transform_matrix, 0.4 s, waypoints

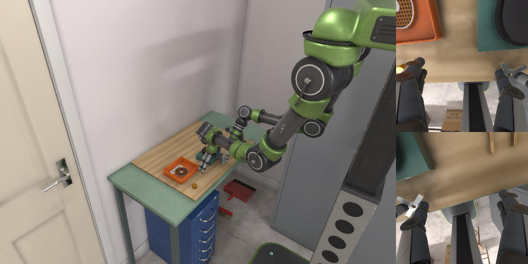R 490 -137 908, -1 -7 -100, -20 -98 7, 126, tips 0 -73 146, 12 74 147, -12 74 146. L 527 44 908, 1 7 -100, -19 -98 -8, 126, tips 0 73 146, 12 -75 146, -12 -74 147. Base. Camera -57 962 1795, 50 -68 -53, -80 -60 2
right matrix: 0.980 -0.198 -0.015 0.490 -0.199 -0.977 -0.071 -0.137 0.000 0.073 -0.997 0.908; gripper: 0.126; thumb: 0.000 -0.073 0.146; index: 0.012 0.074 0.147; middle: -0.012 0.074 0.146
left matrix: 0.981 -0.194 0.015 0.527 -0.194 -0.978 0.074 0.044 0.000 -0.075 -0.997 0.908; gripper: 0.126; thumb: 0.000 0.073 0.146; index: 0.012 -0.075 0.146; middle: -0.012 -0.074 0.147
base: 0.000 0.000 0.000

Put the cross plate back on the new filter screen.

right matrix: 0.980 -0.198 -0.013 0.490 -0.198 -0.978 -0.066 -0.135 0.000 0.068 -0.998 0.967; thumb: 0.000 -0.083 0.141; index: 0.012 0.074 0.146
left matrix: 0.982 -0.186 0.022 0.527 -0.187 -0.980 0.067 0.042 0.009 -0.070 -0.997 0.967; thumb: 0.000 0.085 0.141; index: 0.012 -0.074 0.146
